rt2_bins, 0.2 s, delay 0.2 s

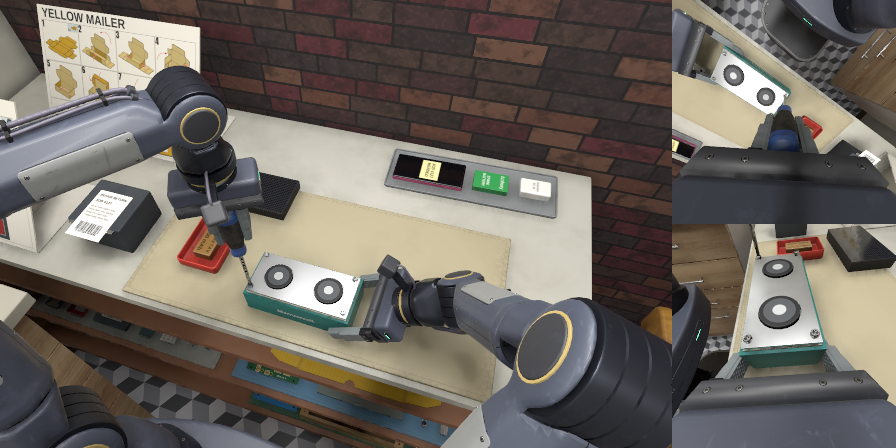R 412 -36 826, -3 81 -58, 100 4 0, 90. L 375 120 1020, 0 0 -100, -54 84 0, 29. Base. Camera 69 -184 1542, 56 25 -79, 37 -93 -4

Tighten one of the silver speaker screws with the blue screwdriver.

0 128 128 128 128 128 128 70 127 127 128 128 127 47 255 128 128 128
